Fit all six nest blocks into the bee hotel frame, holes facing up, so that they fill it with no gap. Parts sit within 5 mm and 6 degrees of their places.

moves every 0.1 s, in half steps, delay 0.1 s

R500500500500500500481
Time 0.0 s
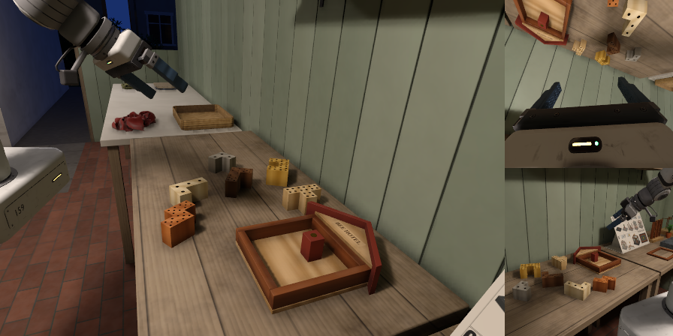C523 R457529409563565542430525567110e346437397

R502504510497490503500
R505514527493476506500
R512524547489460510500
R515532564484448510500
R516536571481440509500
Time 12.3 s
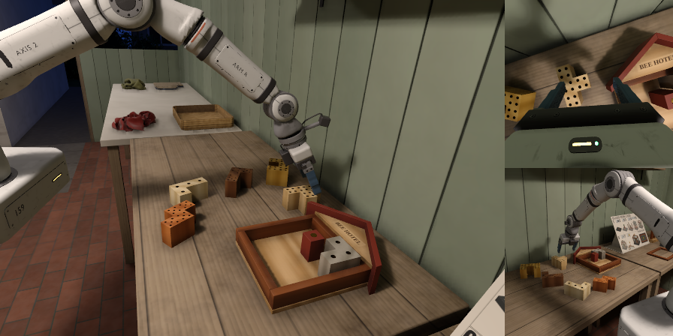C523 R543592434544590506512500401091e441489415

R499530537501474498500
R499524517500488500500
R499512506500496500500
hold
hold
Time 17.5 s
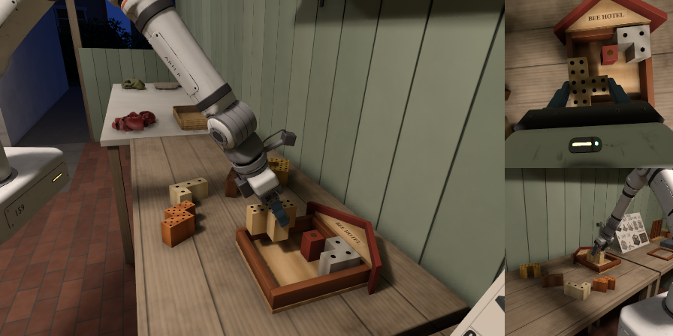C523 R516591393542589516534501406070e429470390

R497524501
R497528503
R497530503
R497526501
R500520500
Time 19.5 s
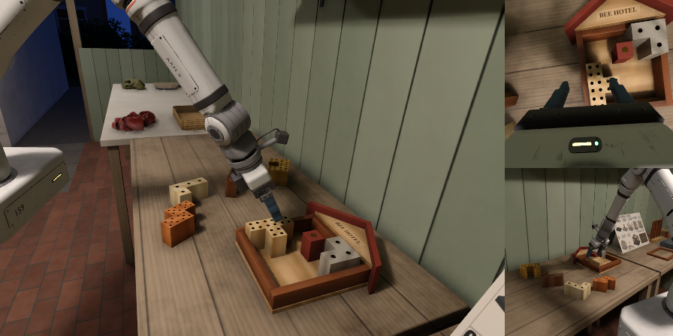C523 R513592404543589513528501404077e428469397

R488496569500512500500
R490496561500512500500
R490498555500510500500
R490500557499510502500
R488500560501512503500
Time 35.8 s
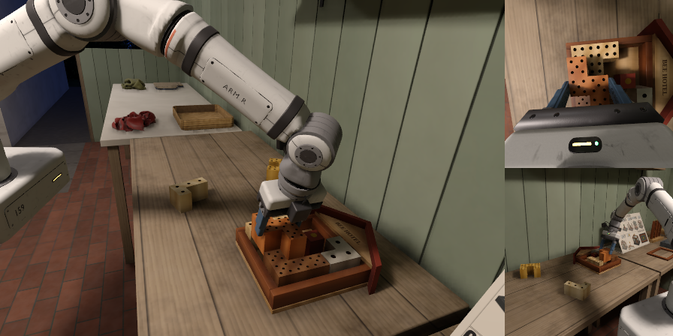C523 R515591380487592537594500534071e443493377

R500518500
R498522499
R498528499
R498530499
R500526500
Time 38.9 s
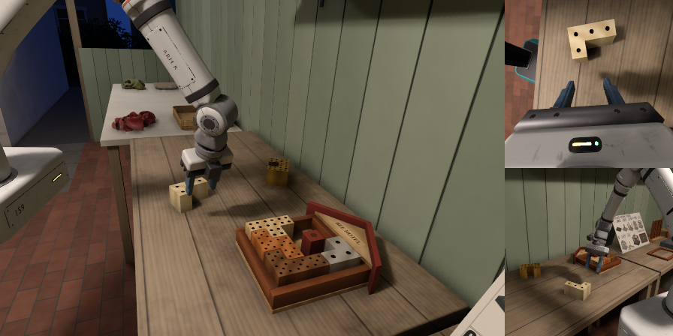C523 R468593426478592534584500554055e425466401

R437512561502490501500
R455520546
R472522527500496500500
R486516511
hold
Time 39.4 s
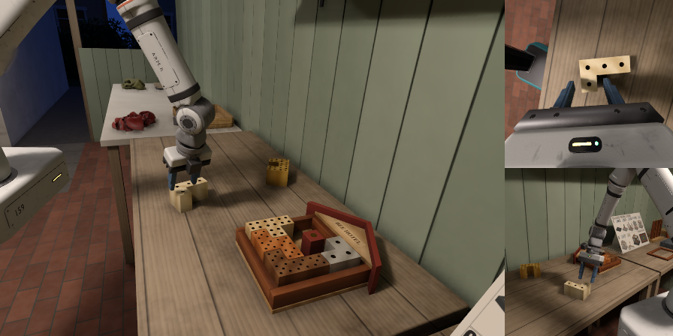C523 R455598439476592532580500560055e422464410

hold
hold
R500516500
R500532500
R500534500
R500524500
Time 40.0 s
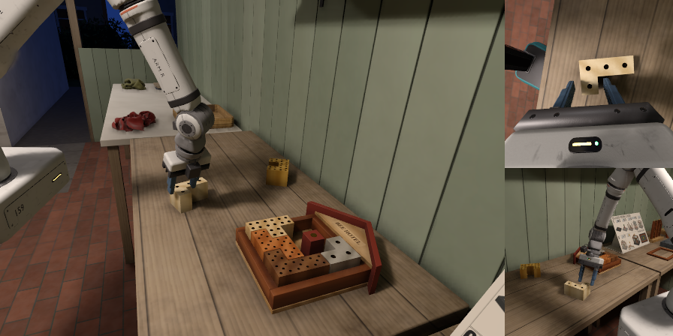C523 R455602439476591533580500560055e424467411

R500512500
hold
hold
R500500500500500500470
hold
hold
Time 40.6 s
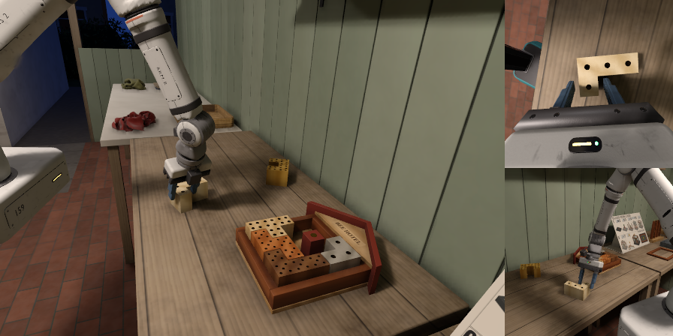C523 R455605439476591533580500560055e427469411

hold
hold
hold
hold
hold
R501476498500502500500
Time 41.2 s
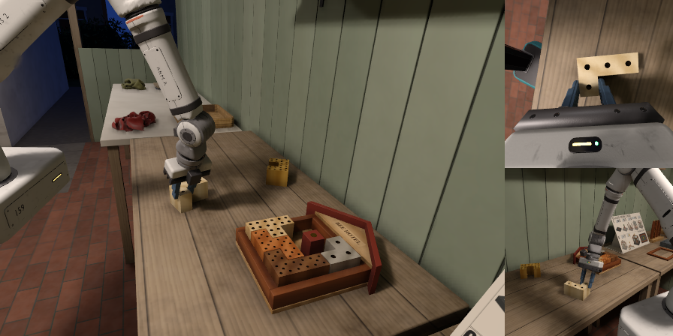C523 R455605439476591533580500560034e427469411

R507452494500508500500
R525432483500522500500
R546426472500538500500
R565436464502552501500
R574454459502560501500
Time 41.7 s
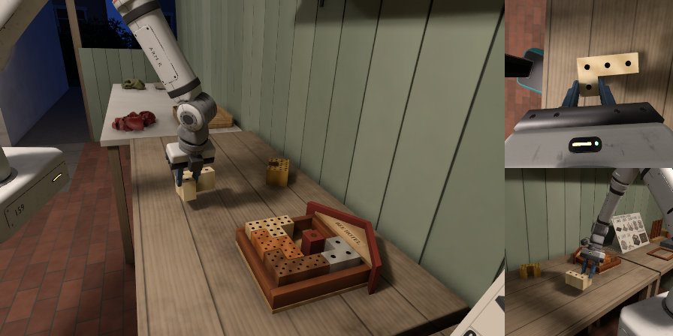C523 R461592435482592536589500546034e420461407

R581470458500564500500
R583480458500564500500
R584486461500564500500
R587490463500564500500
R590494462501562498500
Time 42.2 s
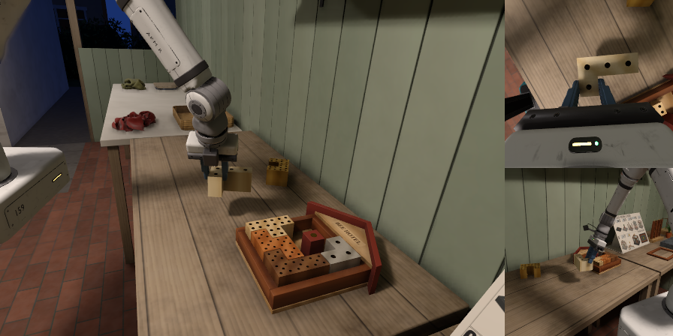C523 R482584424505591540599500488034e419460399

R593498461499562497500
R594498462498564499500
R596498462500564500500
R596500462501562498500
R594502462501558498500
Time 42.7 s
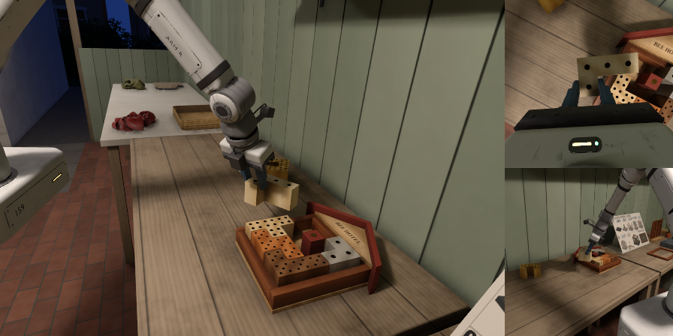C523 R508583414527591530575500434034e425465396

R586502466500552500500
R572504471498544499500
R554506478498534499500
R538508484499524497500
R519506491
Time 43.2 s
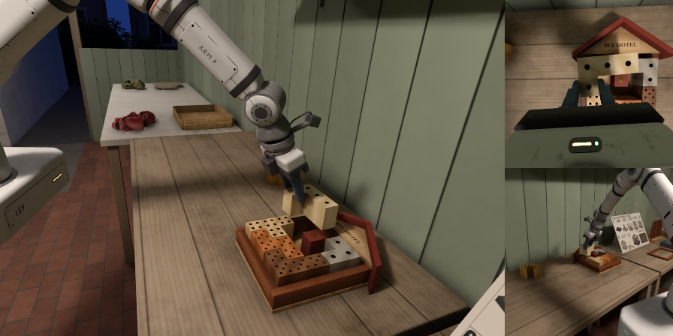C523 R529585405537592515538500408034e433475396

hold
R499498502500500500500
hold
hold
R498508499
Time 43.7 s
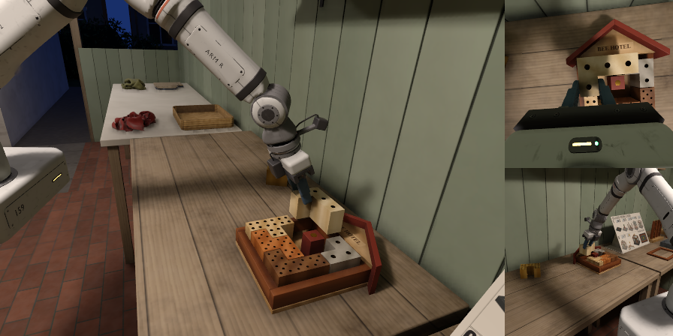C523 R532586404538591513533500406034e434476396

R498518499501500498500
R498520499
R498516499
R499514497
R497518497
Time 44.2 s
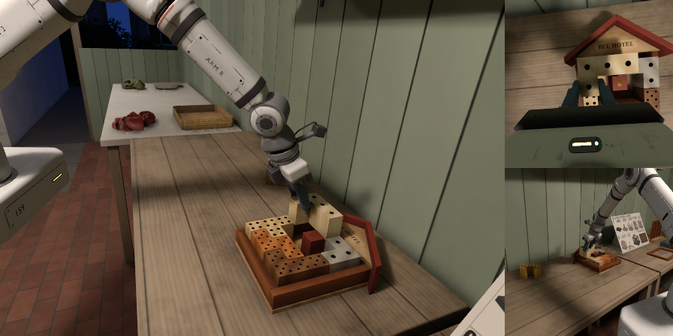C523 R531590404539591514533500406034e436478396

R497518497
R498518499
R501522503
R501528503
R499530502
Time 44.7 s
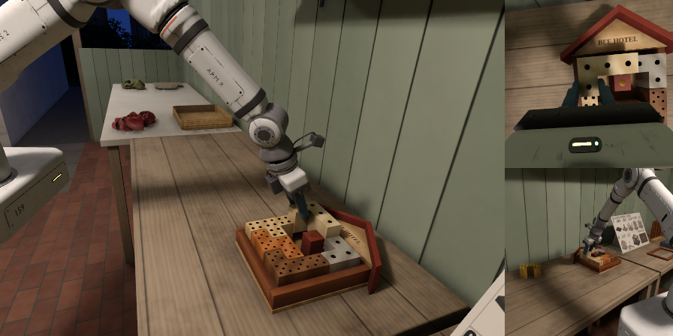C523 R531596403539591514533500406034e438481396

R499526502
R500518500
R500512500
hold
hold
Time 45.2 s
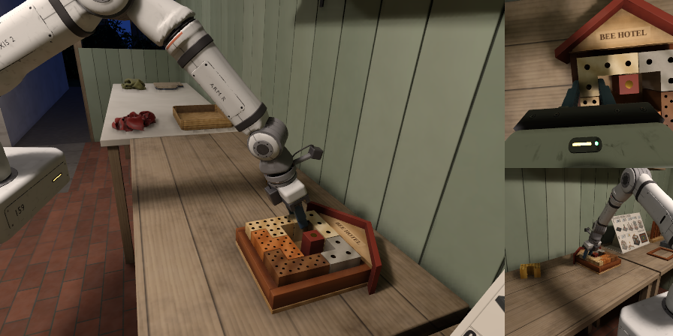C523 R531602404539591514533500406034e440485396

R498502499500500500510
R498502499500500500508
hold
R500498500
R500494500
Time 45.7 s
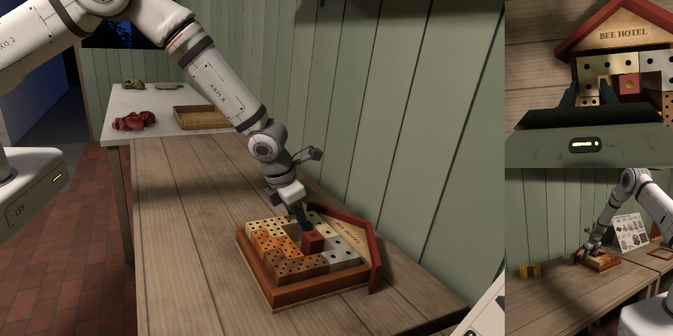C523 R531602404539591514533500406042e440485396

R500474500
R499454506500498500500
R499448535500488500500
R500454568500476500513
R502474591501470498500
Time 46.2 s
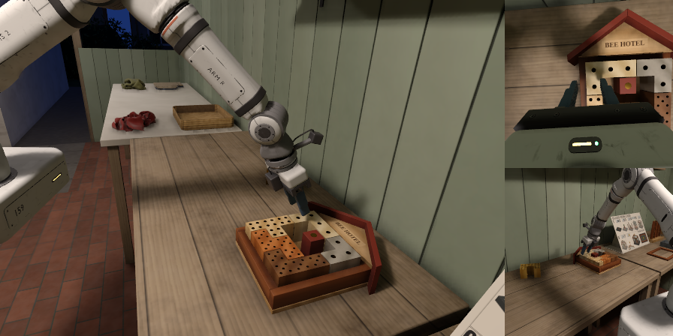C523 R531593409538591516539500408042e438481398

R501490599501466498500
R499498603501464498500
R501498604503464499500
R501500604503464499500
R501500604503464499500
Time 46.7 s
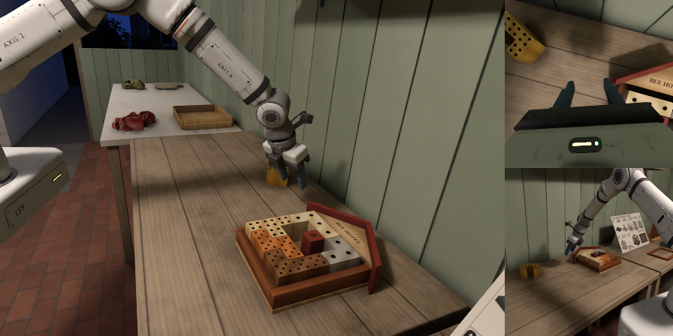C523 R532591436532590528567500425055e438483408

R501500604503464499500
R499498603503464499500
R500500601501464498500
R502500602501464498500
R501502604503464499500
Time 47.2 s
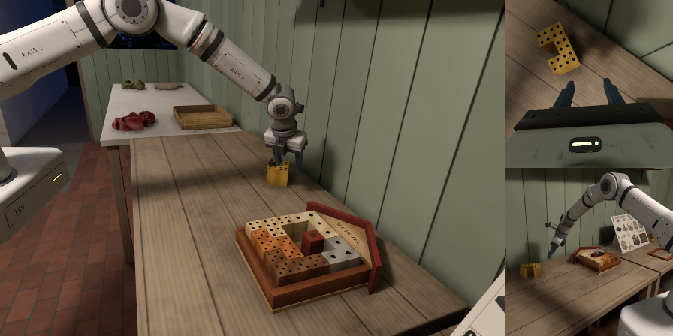C523 R532591464521590538588500452055e441492419

R500504601503466499500
R499512594503468499500
R500522581503472499500
R501530555502480501500
R499530530502490501500
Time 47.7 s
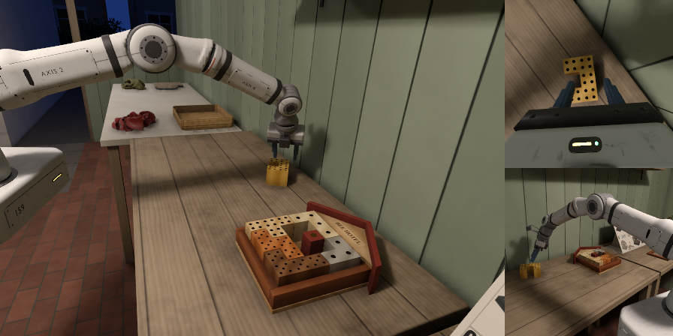C523 R532595489509589544598500480055e444510431

R500518511501496498500
hold
R500500500
hold
R500502500
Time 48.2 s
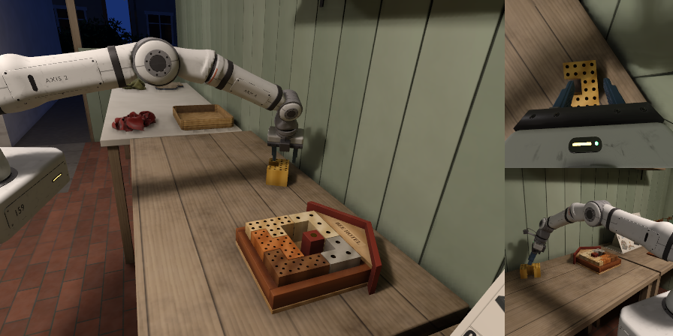C523 R532598492508589545599500483055e445517433

R500512500
R500522500
R502522501
R500514500
hold
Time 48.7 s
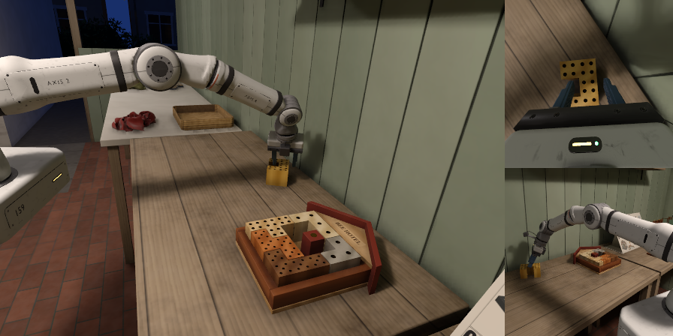C523 R532602492508589545599500483055e446520433

hold
hold
R500500500500500500470
hold
hold
hold
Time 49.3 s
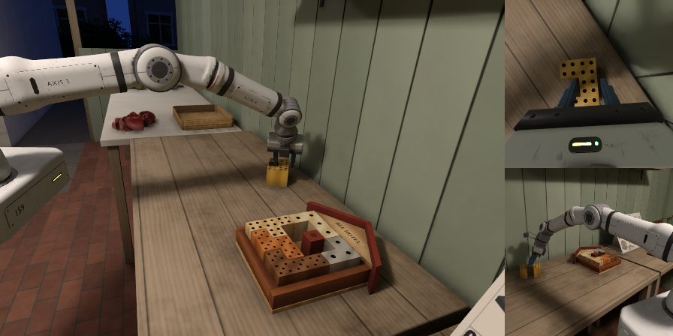C523 R532603492508589545599500483040e446520433

hold
hold
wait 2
R500476496500502500500
R500450487500508500500
R500432461500526500500
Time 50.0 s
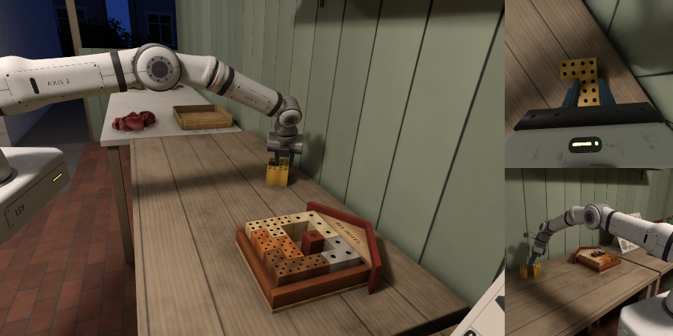C523 R532602492508589545598500483034e446519433

R501432430500544500500
R502442409500556500500
R499458401500562500500
R498470398499564502500
R498476398499564502500
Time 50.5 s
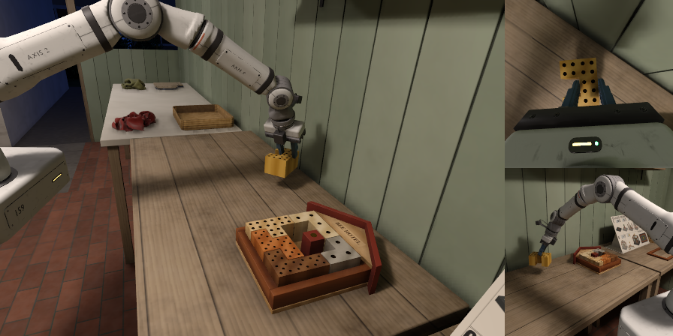C523 R533586473526589538583500444034e439491425

R499484401500564500500
R498488403500564500500
R497490411500560500500
R497492415500556500500
R496494421499554502500
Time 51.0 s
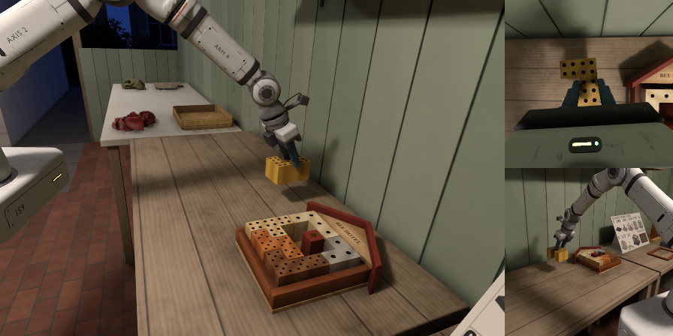C523 R532582448541589519542500409034e432477417

R495496423499552502500
R495498423498552499500
R494498421498556499500
R495498414500562500500
R495498410500564500500
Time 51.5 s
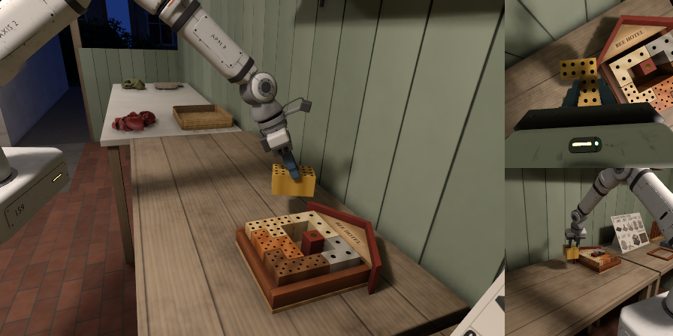C523 R530581425545589495487500401034e430474413

R495500410500566500500
R495500410500566500500
R495500410500566500500
R493500413500566500500
R494500421497562501500
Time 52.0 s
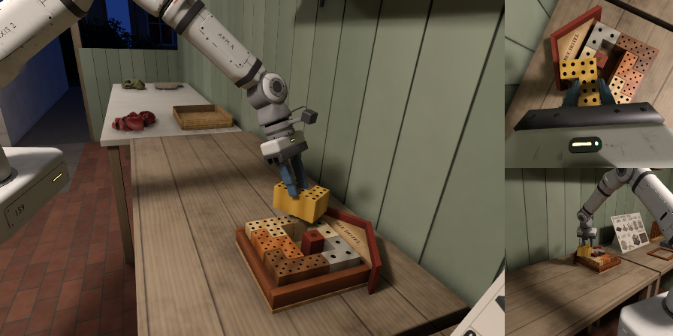C523 R529582400533589470432501426034e433476408

R497504430497554501500
R498508446500542500500
R498510462501530498500
R498506481500516500500
R500500496
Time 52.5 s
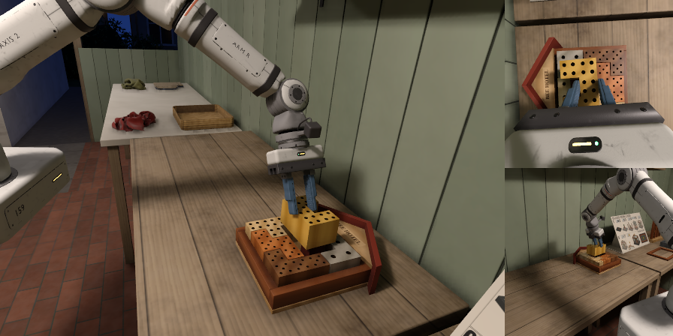C523 R528584383516589458407500464034e439483402

hold
hold
R500506500499500497500
R499516502
R497520501500500500500
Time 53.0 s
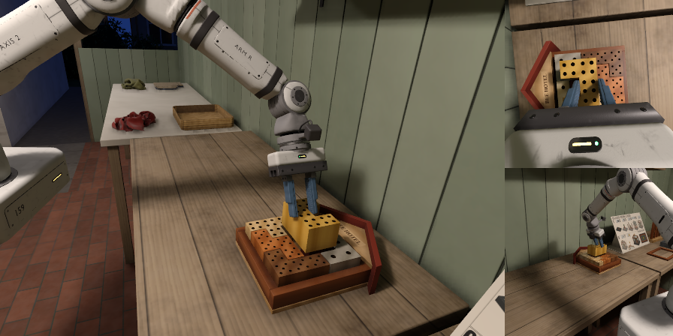C523 R528584382515589457406500466034e439484402

R498520499
R500522500
R500526500
R500528500
R500526500
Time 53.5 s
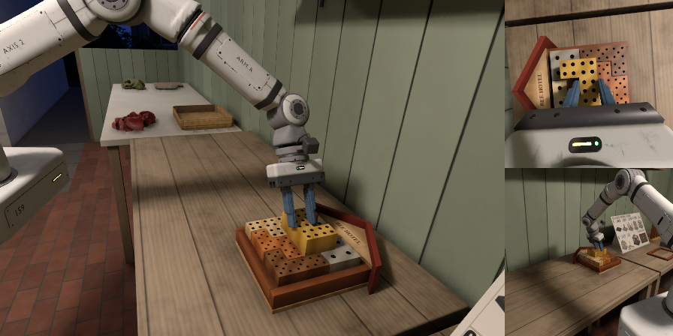C523 R528591382515589457406500466034e441487403

R500522500
R497520501
R497516501
R500510500
R500504500
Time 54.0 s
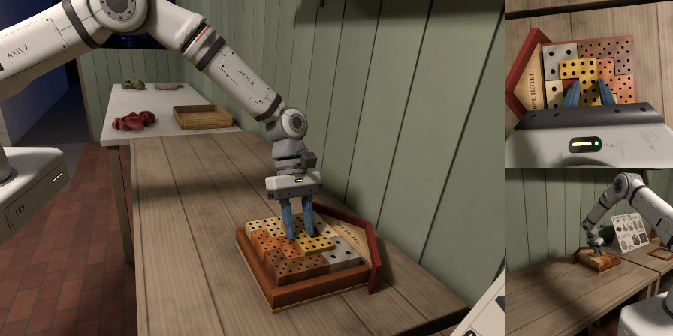C523 R528598382515589457406500466034e443491403

hold
hold
R500502500500500500510
R500502500500500500508
hold
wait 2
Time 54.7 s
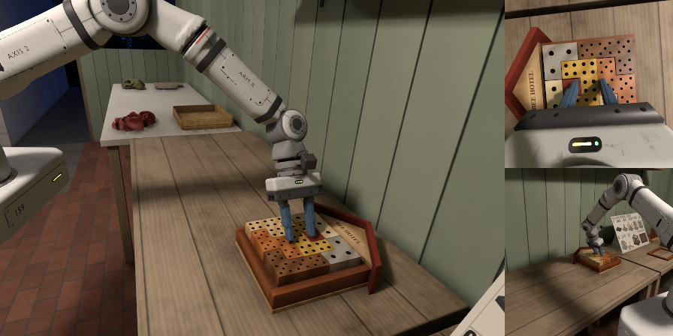C523 R528598382516589457406500466042e444492403

hold
R498490499
R498470499
R491446500500500500540
R473428501500500500540
R454422503500500500540
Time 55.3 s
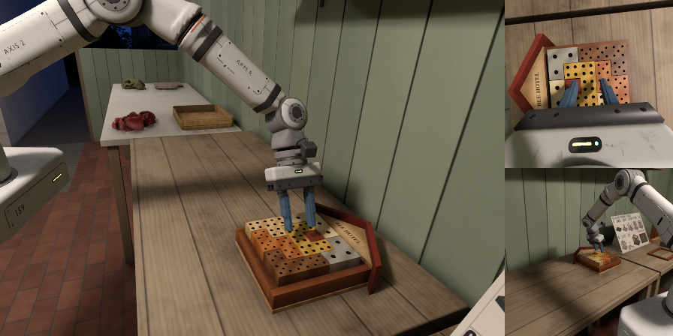C523 R527590382515589457406500466045e441487403

R437426504500500500540
R430440503500500500540
R430454503500500500540
R440468501500502500533
R457480502
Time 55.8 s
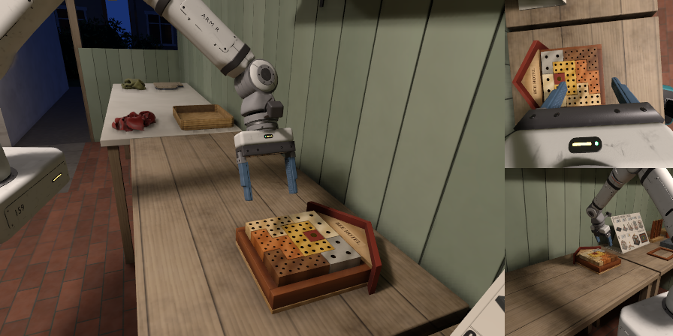C523 R510574383516589457406501466090e427468403

R475492502501500503500
R491498500
hold
hold
hold
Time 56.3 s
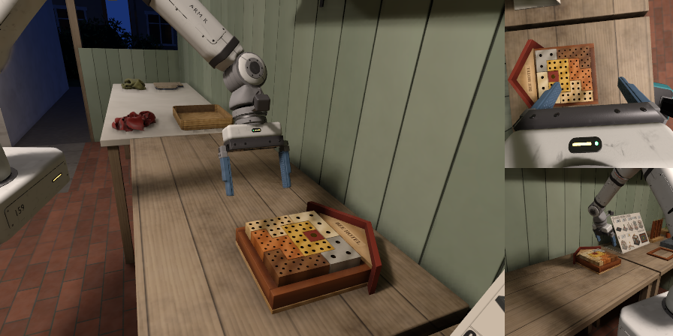C523 R505572384515589458406500466110e422463402

hold
hold
hold
hold
hold
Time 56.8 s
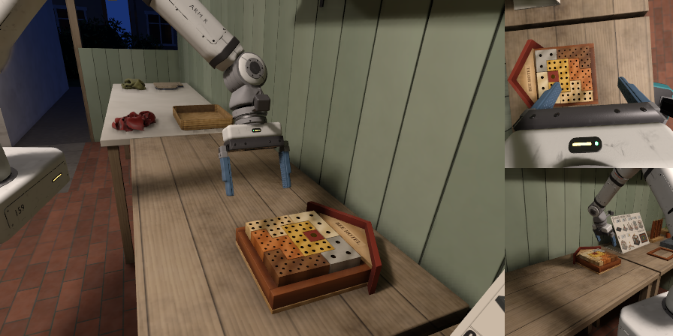C523 R505572384515589458406500466110e422463402

done
